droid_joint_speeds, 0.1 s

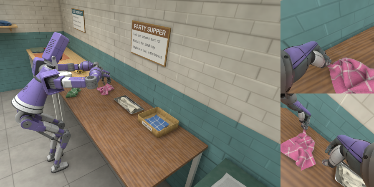R joints 129 47 -93 110 58 -67 63, 592 -123 152, 10 3 -99, 99 13 10, 27, tips 15 26 124, 21 68 126, 4 68 125, -12 67 122. L joints 105 26 -65 65 64 -54 33, 720 72 88, 2 -32 -95, -99 15 -7, 0, tips 14 -47 123, 23 -51 126, 4 -46 125, -13 -47 121. Torso joints 341. Base. Camera -200 -1646 937, 57 68 -46, 79 -61 7

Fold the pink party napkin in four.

[-0.01, 0.05, 0.02, 0.00, 0.04, 0.07, -0.06, 0.71, 0.000, -0.010, 0.000, 0.000, 0.000, 0.000, -0.004, 0.018, 0.003, 0.000, 0.010, 0.000, 0.04, 0.04, -0.01, 0.14, -0.08, -0.06, 0.11, 1.00, 0.000, 0.000, 0.000, 0.000, 0.000, 0.000, 0.000, 0.000, 0.000, 0.000, 0.000, 0.000, 0.000, 0.000, 0.000, 0.00]
